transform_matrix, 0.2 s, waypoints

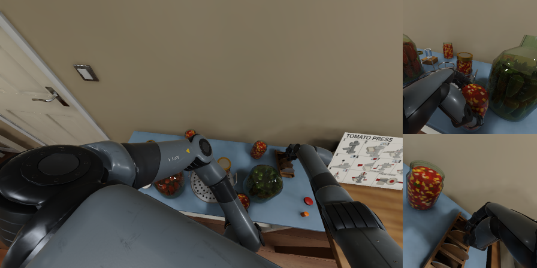R 691 -259 81, -3 -2 -100, 96 29 -3, 9, tips 17 34 124, 25 59 125, 6 60 125, -13 40 67. L 330 -69 91, 53 -39 -76, -61 -80 -1, 70, tips 18 -4 124, 28 -91 125, 6 -89 125, -14 -43 56. Base. Head 25 53. Camera 115 32 835, 55 25 -80, 42 -91 0
right matrix: -0.291 0.956 -0.027 0.691 0.957 0.291 -0.022 -0.259 -0.013 -0.032 -0.999 0.081; gripper: 0.009; thumb: 0.017 0.034 0.124; index: 0.025 0.059 0.125; middle: 0.006 0.060 0.125; ring: -0.013 0.040 0.067
left matrix: 0.598 -0.605 0.525 0.330 -0.461 -0.796 -0.392 -0.069 0.655 -0.007 -0.755 0.091; gripper: 0.070; thumb: 0.018 -0.004 0.124; index: 0.028 -0.091 0.125; middle: 0.006 -0.089 0.125; ring: -0.014 -0.043 0.056
base: 0.000 0.000 0.000
head: 0.435 0.926

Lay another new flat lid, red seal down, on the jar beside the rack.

right matrix: -0.293 0.955 -0.048 0.688 0.956 0.292 -0.021 -0.258 -0.006 -0.052 -0.999 0.074; gripper: 0.000; thumb: 0.017 0.040 0.124; index: 0.024 0.054 0.125; middle: 0.006 0.054 0.125
left matrix: 0.600 -0.606 0.522 0.333 -0.461 -0.795 -0.393 -0.070 0.654 -0.005 -0.757 0.088; gripper: 0.072; thumb: 0.018 -0.003 0.124; index: 0.028 -0.092 0.125; middle: 0.006 -0.091 0.125; ring: -0.013 -0.043 0.056
